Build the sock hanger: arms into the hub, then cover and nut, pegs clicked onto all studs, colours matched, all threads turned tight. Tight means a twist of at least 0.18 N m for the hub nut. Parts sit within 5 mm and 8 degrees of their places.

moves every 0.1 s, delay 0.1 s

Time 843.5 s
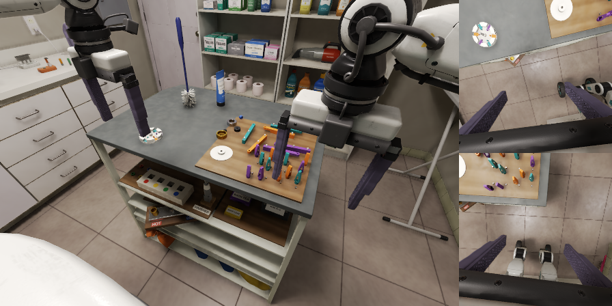C539 R541573314500600500587500450128e591518259 L437567359500600500587500450128e392504299 E530540

hold
B500500502
B500500507
B500500515
B500500522
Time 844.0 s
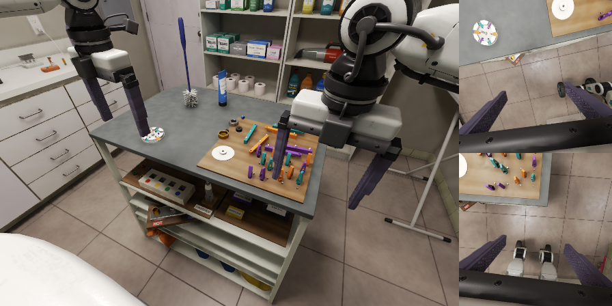C539 R541573314500600500587500450128e591518259 L437567359500600500587500450128e392504300 E530540

R499500500 L499500500 B500500529
B500500536
B500500543
L499500500 B500500549
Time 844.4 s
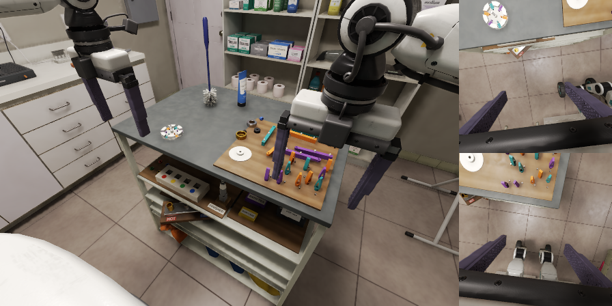C539 R541573314500600500587500450128e592518258 L437567359500600500587500450128e393505301 E530540

B500500555
R499500500 L499500499 B500500560
B500500564
B500500569
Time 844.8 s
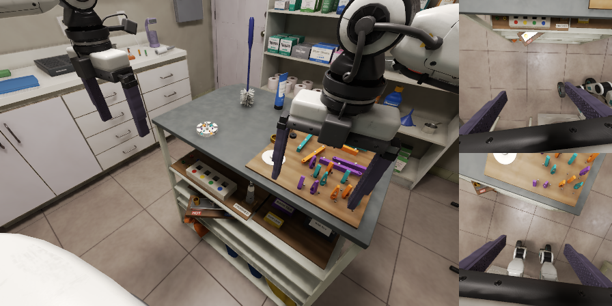C539 R541573314500600500587500450128e592518257 L437567359500600500587500450128e393505302 E530540

B500500573
B500500576
B500500578
B500500580
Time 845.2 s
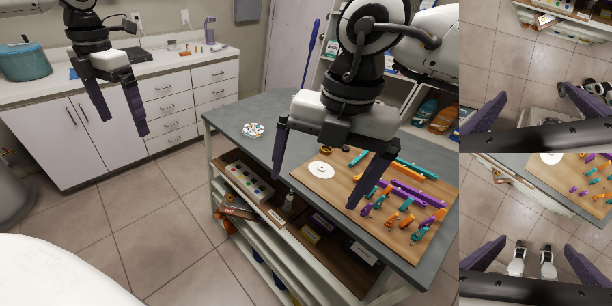C539 R541573314500600500587500450128e592518256 L437567359500600500587500450128e394505302 E530540

R500500501 B500500581
L499500500 B500500581
B500500581
B500500581
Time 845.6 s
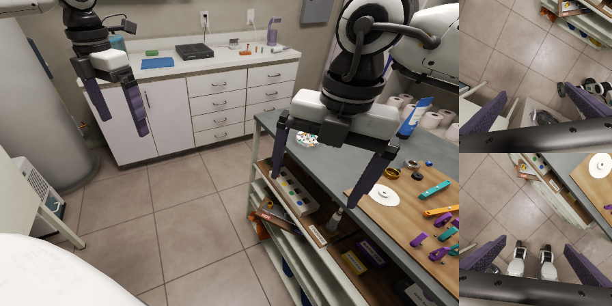C539 R541573314500600500587500450128e592518256 L437567359500600500587500450128e394505302 E530540

B500500580
B500500577
B500500574
B500500571
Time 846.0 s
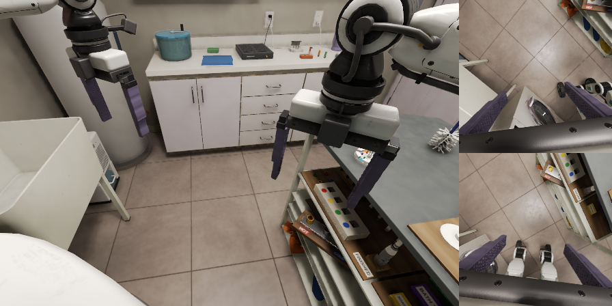C539 R541573314500600500587500450128e592518257 L437567359500600500587500450128e393505302 E530540

B500500567
L501500500 B500500562
B500500557
B500500552
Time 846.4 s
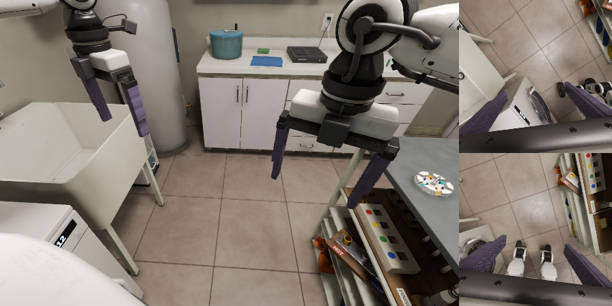C539 R541573314500600500587500450128e592518257 L437567359500600500587500450128e393505301 E530540

B500500546
R501500499 B500500540
B500500533
L501500500 B500500526
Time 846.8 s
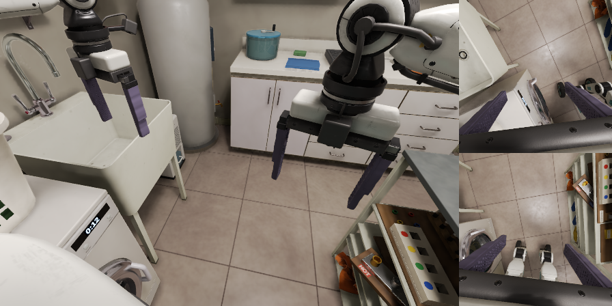C539 R541573314500600500587500450128e592518258 L437567359500600500587500450128e392505300 E530540

B500500519
L501500500 B500500511
B501500504
R501500500 B506500501
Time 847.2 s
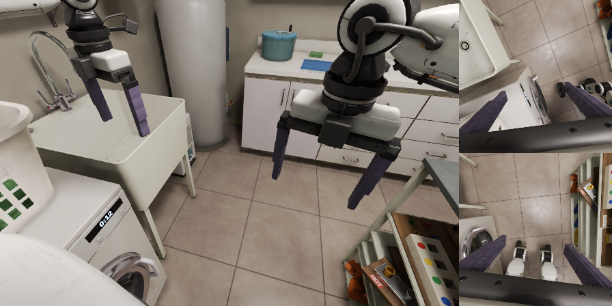C539 R541573314500600500587500450128e591518259 L437567359500600500587500450128e391505299 E530540

R501500500 L501500501 B516500500
B529500500
B540500500
B549500500
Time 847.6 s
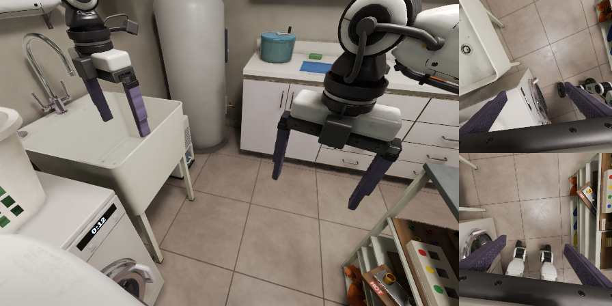C539 R541573314500600500587500450128e590518258 L437567359500600500587500450128e391505298 E530540

B556500501
B561500501
B563500501
B563500500
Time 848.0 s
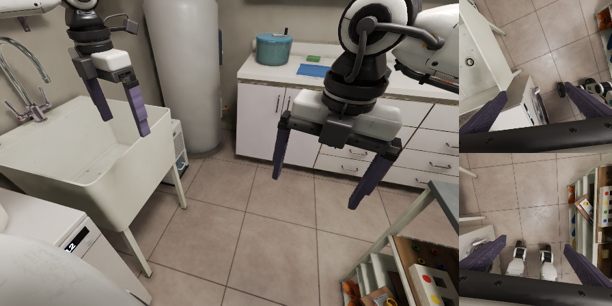C539 R541573314500600500586500450128e590518256 L437567359500600500587500450128e390505296 E530540

B561500500
B556500500
B549500501
B541500501
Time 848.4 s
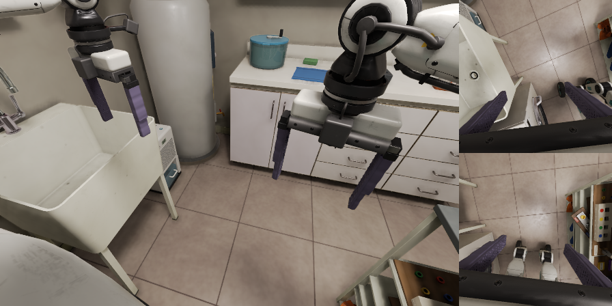C539 R541573313500600500587500450128e590518256 L437567359500600500587500450128e390504297 E530540

B531500500
B520500500
B509500500
B503500494
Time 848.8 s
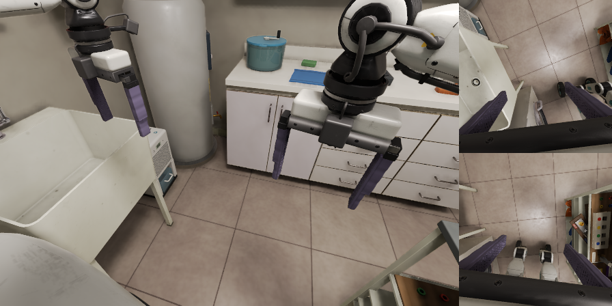C539 R541573313500600500587500450128e591518258 L437567359500600500587500450128e391504299 E530540

B505500483
B510500470
L503501502 B516499457
R502501501 B520499446
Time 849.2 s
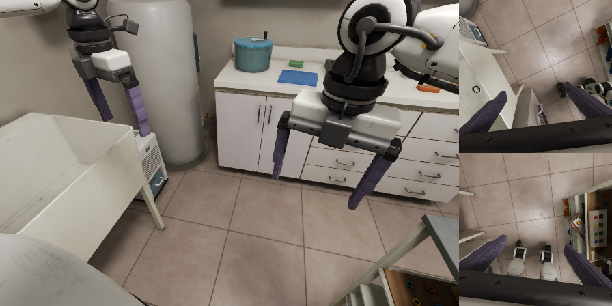C539 R541573314500600500587500450128e590518260 L437567359500600500587500450128e390505297 E530540

B523499438
R501500499 L501499500 B525499433
B526498429
R501500500 B527498426
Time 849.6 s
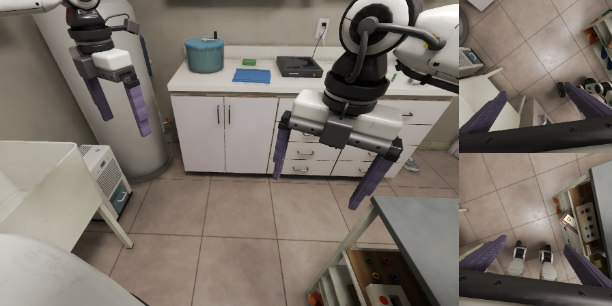C539 R541573313500600500587500450128e590518260 L438567359500600500587500450128e389504295 E530540

L501500500 B526498426
B525498430
B523499436
B520499444
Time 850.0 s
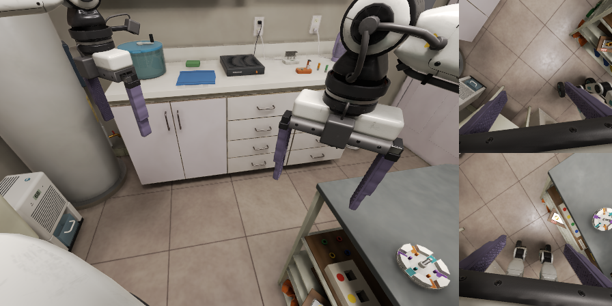C539 R541573313500600500587500450128e590518260 L438567359500600500587500450128e389504296 E530540

L499500499 B517499453
B513499464
R499500500 B508500476
L498500500 B503500489
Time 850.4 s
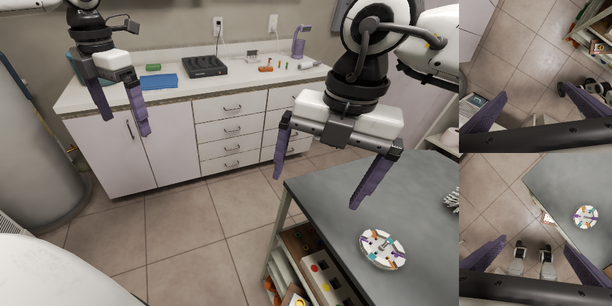C539 R541573313500600500587500450128e591518259 L438567359500600500587500450128e391504298 E530540

R497499500 L497500499
hold
R500500500
hold
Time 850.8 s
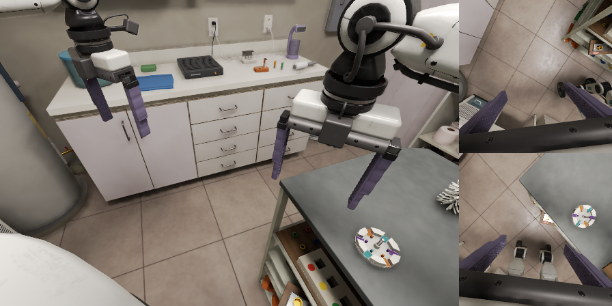C539 R541573314500600500587500450128e591518259 L437567359500600500587500450128e392504300 E530540

hold
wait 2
E489502
E465505
E433509
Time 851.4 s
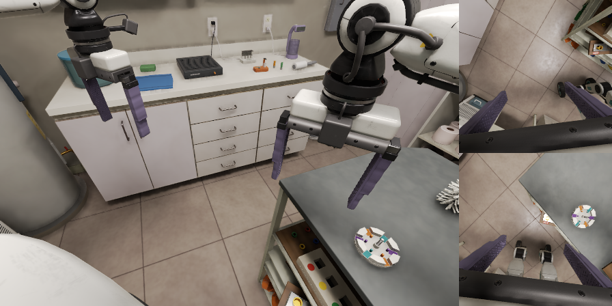C539 R540573314500600500587500451128e591518260 L436567358500600500587500451128e391504298 E529540

E401514
E375517
E358520
E352521
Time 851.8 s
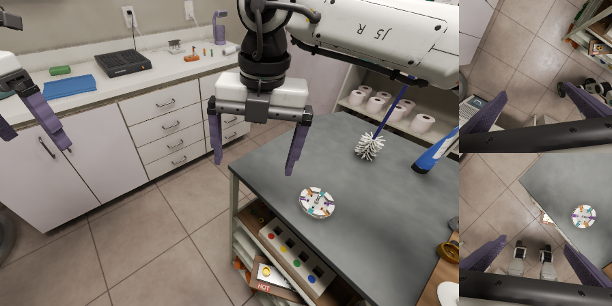C542 R507572323500600500599500486128e574517291 L394566326500600500599500486128e373503254 E508543

E356520
E372518
E396515
E429510
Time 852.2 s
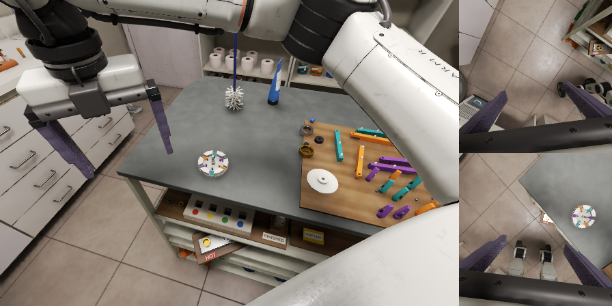C547 R451570309500600500588500547128e524515323 L358564245500600500588500547128e384502175 E472548

hold
hold
hold
hold
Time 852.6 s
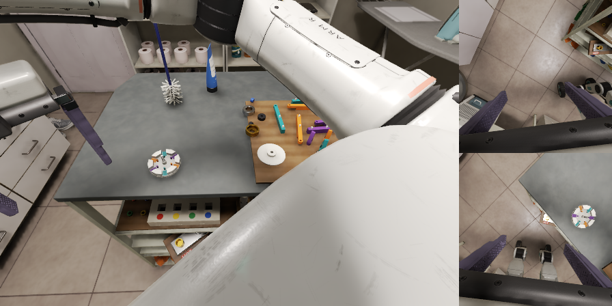C549 R434569295500600500575500567128e501515326 L359563211500600500575500567128e401501149 E458550

hold
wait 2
R504504509500503500485
R509510520500506500500
R515516531500510500500
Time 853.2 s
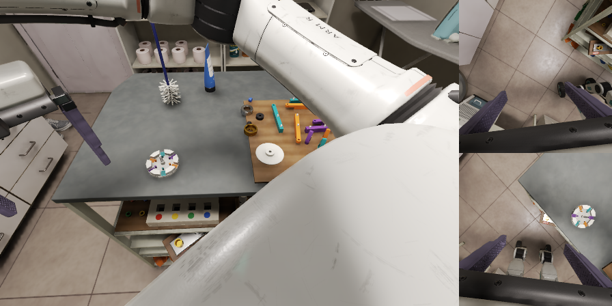C549 R434570296500600500575500566128e502515327 L359563210500600500574500567128e402501148 E458550

R520520540500513500500
R522522544500514500500
R522522544500514500500
R521522544500515500500
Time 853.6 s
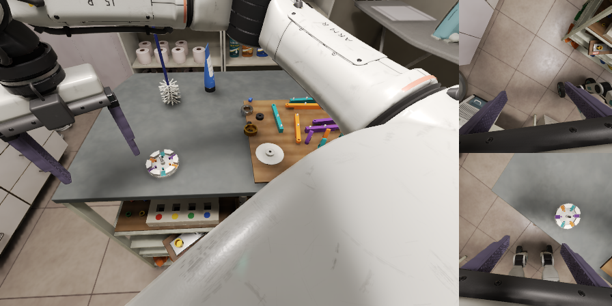C549 R442578313500600500586500551113e513520336 L359563210500600500574500567128e401501148 E458550

R521522544500515500500
R520524542500513499500
R518525537500512499500
R511525523501508500500
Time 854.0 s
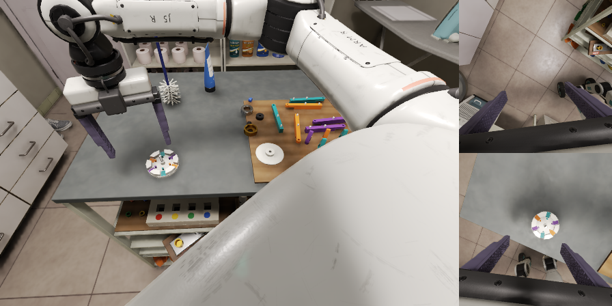C549 R452589332500600500595500531113e526526342 L359563210500600500574500567128e401501148 E458550

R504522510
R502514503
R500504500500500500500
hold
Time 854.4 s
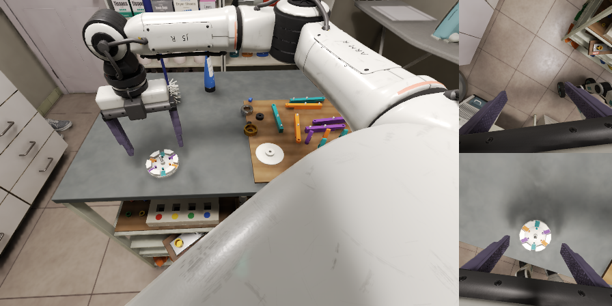C549 R455598339500600500597500524113e530530344 L359563210500600500574500567128e402501148 E458550

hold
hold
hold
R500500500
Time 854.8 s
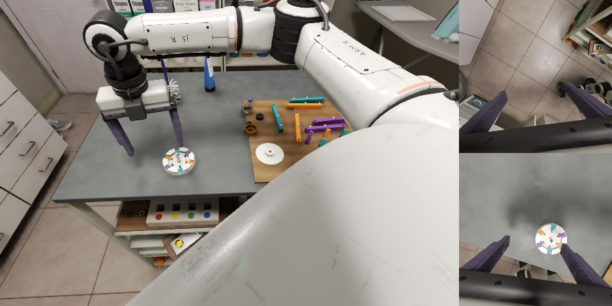C549 R455598338500600500597500524113e530530344 L359563210500600500574500567128e401501148 E458550

hold
R504502501
R510506502
R519513504500498500500
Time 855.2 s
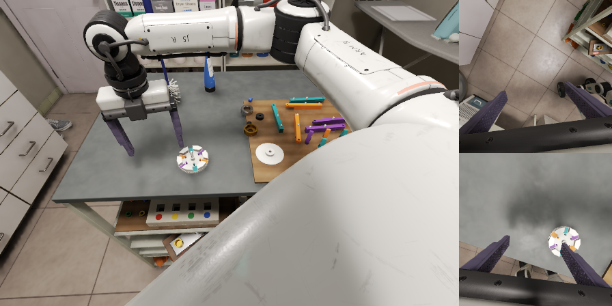C549 R455598338500600500597500524113e531530344 L359563210500600500574500567128e402501148 E458550

R529519506500497500500
R529523506500497500500
R522526504
R512525503500499500500
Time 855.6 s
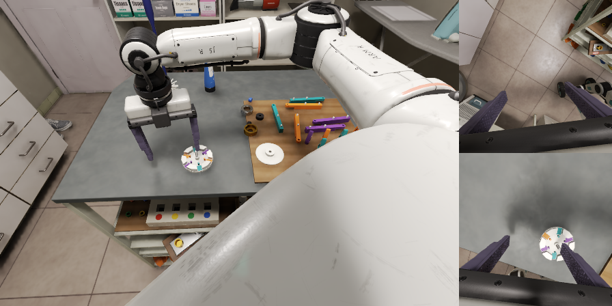C549 R466606340500600500596500528113e541534346 L359563210500600500574500567128e401501148 E458550

R505521501e502505500
R501514500
R501513500
R501513500
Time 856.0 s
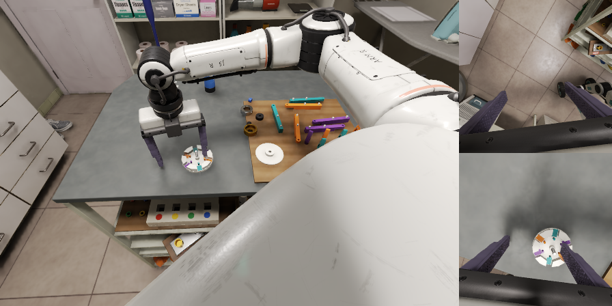C549 R469612342501600502596499528113e543536347 L359563210500600500574500567128e401501149 E458550

hold
hold
R501504500
R503496500
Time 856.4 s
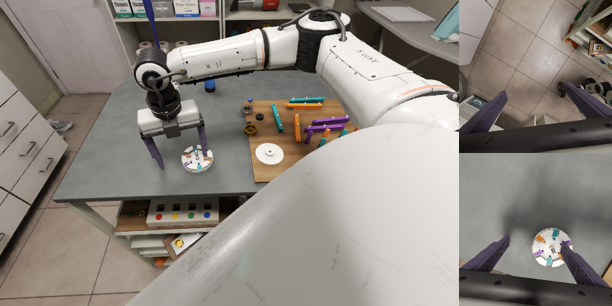C549 R469612342502600502596497528113e542536346 L359564210500600500574500567128e401501149 E458550

R512487502
R520483504499501502500
R521496503
R516513502
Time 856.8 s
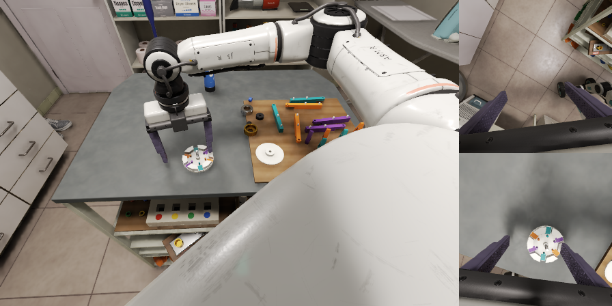C549 R474608342500600501596499528113e549534346 L359563210500600500574500567128e401501148 E458550

R509520502499501500500
R503517501500501500500
R500509500
hold
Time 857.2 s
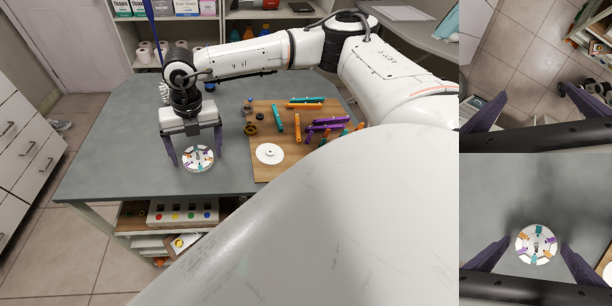C549 R479614343500600500596500527113e553536346 L359563210500600500574500567128e401501148 E458550

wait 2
R501500501500500500460
R501500500500500500460
R501500500500500500460
hold
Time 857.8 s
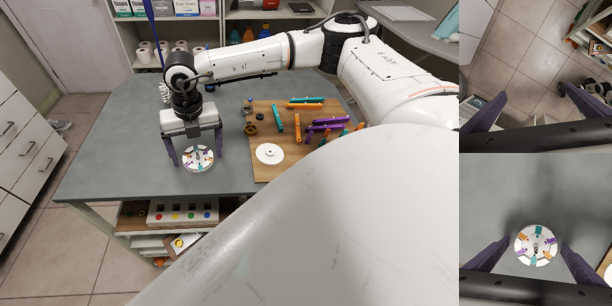C549 R479615343500600500596500527113e553537346 L359563210500600500574500567128e401501148 E458550

hold
R500500500500500500460
R500499500500500500490
R500492500500500500490
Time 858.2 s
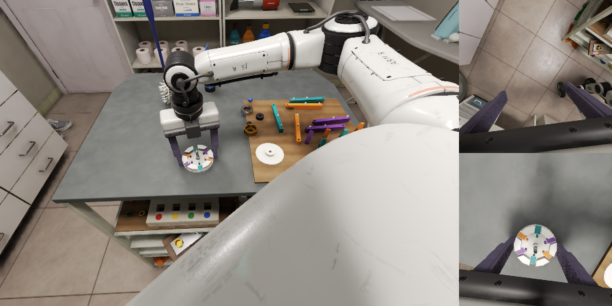C549 R479615343500600500596500527089e554537346 L359563210500600500574500567128e401501148 E458550

R500484501500499500490
R500484505500493500500
R501488509500487500500
R502495512500485500500
